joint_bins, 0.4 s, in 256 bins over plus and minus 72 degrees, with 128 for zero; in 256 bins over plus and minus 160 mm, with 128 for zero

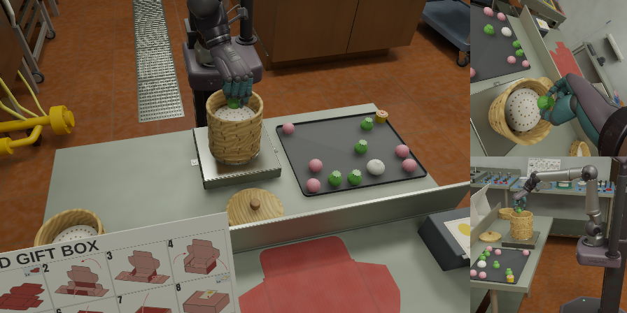R joints -21 10 -36 92 33 52 -61, 551 -23 227, 6 -12 -99, 85 52 -1, 17, tips 15 24 124, 16 69 125, 6 44 67, -10 41 60, -22 41 55. Torso joints 536. Base. Camera 1258 -171 775, -68 14 -72, 21 98 0

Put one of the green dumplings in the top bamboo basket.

130 133 125 134 139 124 113 6 128 128 128 128 128 128 128 128 128 128 128 128 128 128 128 128 128 128 128
